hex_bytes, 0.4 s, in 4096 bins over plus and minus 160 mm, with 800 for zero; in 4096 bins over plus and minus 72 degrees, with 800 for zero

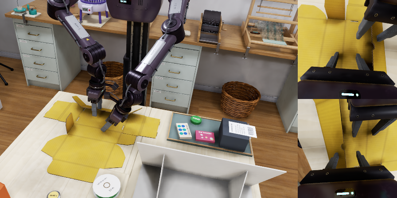R -186 763 970, -2 100 -9, -18 -10 -98, 57. L -134 786 897, -55 83 10, 19 1 98, 55. Base. Camera 804, 4 57 82, 100 -8 0

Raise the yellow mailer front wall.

80180480F8008008007E27F87F58048008008007CE7FF801802
